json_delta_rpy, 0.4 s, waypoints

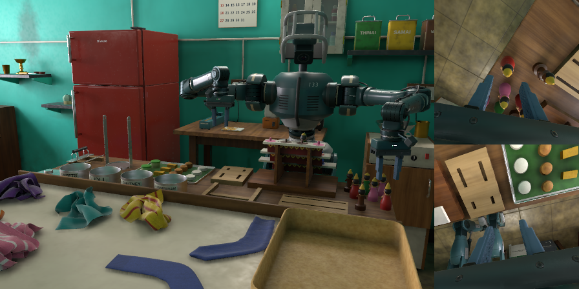R 344 -293 211, 0 0 -100, -1 -100 0, 42. L 544 355 111, 0 1 -100, 35 -94 -1, 45. Base. Camera 1822 228 475, -92 -33 -22, -34 94 1

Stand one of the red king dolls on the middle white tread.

{"right": {"position": {"x": 0.0, "y": 0.3, "z": 0.2}}, "left": {"position": {"x": 8.1, "y": 2.5, "z": -49.7}, "rotation": {"roll": 0.0, "pitch": 0.0, "yaw": -0.9}}}
